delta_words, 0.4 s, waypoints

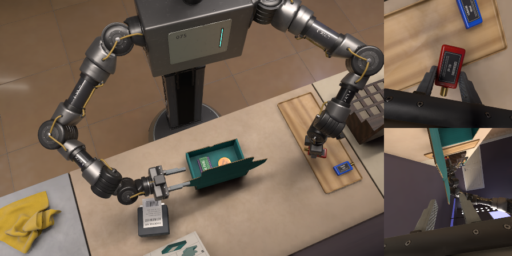R -18 1137 298, 94 17 28, -29 1 96, 44. L 538 1317 462, 24 97 -6, -23 -1 -97, 43. Base. Camera 2251, 1 92 40, 100 -1 0

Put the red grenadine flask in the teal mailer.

R right 0 L left 119 up 17 away 18 tipaway 1 cw 31 close 10 B500500500
